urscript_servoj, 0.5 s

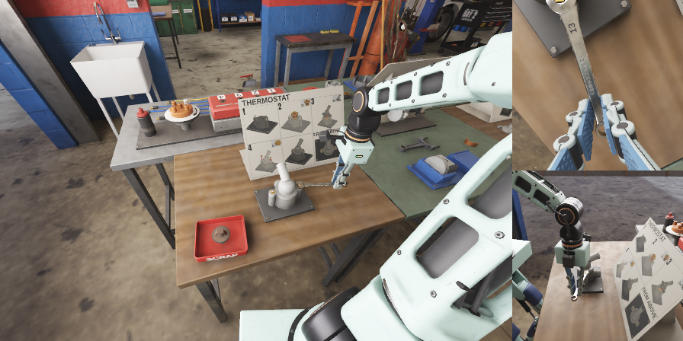R joints 62 27 54 111 -26 55 -85, 451 -142 956, 2 0 -100, 100 -2 2, 12. Torso joints 320. Base. Camera 2 133 1459, 71 -1 -71, -2 -100 0
servoj([1.0839, 0.4645, 0.9359, 1.9293, -0.4569, 0.9558, -1.4826])
rq_move(232)
set_torso([0.320])
set_base([0.000, 0.000, 0.0000])

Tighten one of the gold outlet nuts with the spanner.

servoj([1.1367, 0.2311, 0.8857, 2.1482, -0.2313, 0.8632, -1.0917])
rq_move(255)
set_base([0.000, 0.000, 0.0001])
